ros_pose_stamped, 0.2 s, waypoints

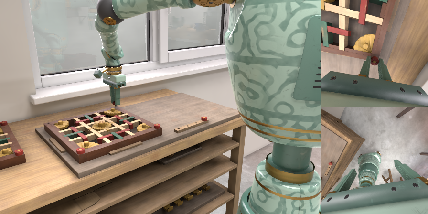R 346 -167 304, 0 0 -100, 0 -100 0, 110. L 421 569 73, 0 0 -100, 76 65 0, 22. Base. Camera -698 349 438, 94 2 -33, 2 -100 -1
right_pose: {position: {x: 0.3460, y: -0.1668, z: 0.3042}, orientation: {x: 1.000, y: 0.000, z: 0.000, w: 0.002}}
right_gripper: {position: 0.1100}
left_pose: {position: {x: 0.4206, y: 0.5688, z: 0.0734}, orientation: {x: -0.420, y: -0.908, z: -0.001, w: 0.002}}
left_gripper: {position: 0.0220}
base: {forward: 0.0000, left: 0.0000, turn_left: 0.000}

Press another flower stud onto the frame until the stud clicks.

right_pose: {position: {x: 0.3461, y: -0.1667, z: 0.3042}, orientation: {x: 1.000, y: 0.000, z: 0.000, w: 0.002}}
left_pose: {position: {x: 0.4205, y: 0.5680, z: 0.0732}, orientation: {x: -0.420, y: -0.907, z: -0.001, w: 0.002}}
left_gripper: {position: 0.0000}
base: {forward: 0.0001, left: 0.0000, turn_left: 0.000}
